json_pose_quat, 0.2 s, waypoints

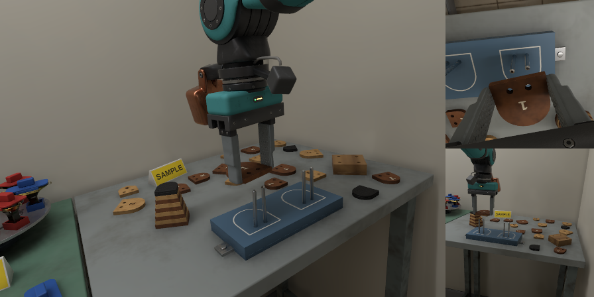R 480 260 114, 1 0 -100, -55 84 0, 59. Camera 93 328 263, 96 -7 -28, -10 -99 -11
{"arm": {"position": [0.480, 0.260, 0.114], "rotation": [0.005, -0.285, 0.958, -0.001], "gripper": 0.059}}

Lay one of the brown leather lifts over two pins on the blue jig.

{"arm": {"position": [0.468, 0.255, 0.107], "rotation": [0.003, -0.284, 0.959, -0.001], "gripper": 0.048}}
